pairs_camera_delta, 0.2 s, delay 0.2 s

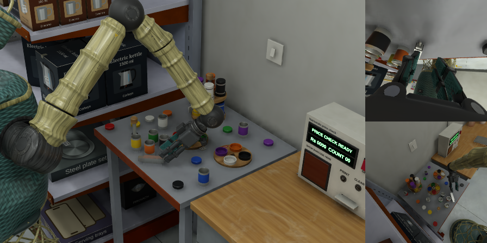R -59 115 2058, -72 58 39, -6 51 -86, 40. Base. Camera 1223, 1 -86 -51

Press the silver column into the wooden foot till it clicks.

position x=-8 y=-3 z=+5 rotation rx=-0.5 ry=+1.2 rz=-1.0 | base forward=+0 left=+0 turn_left=+0.0
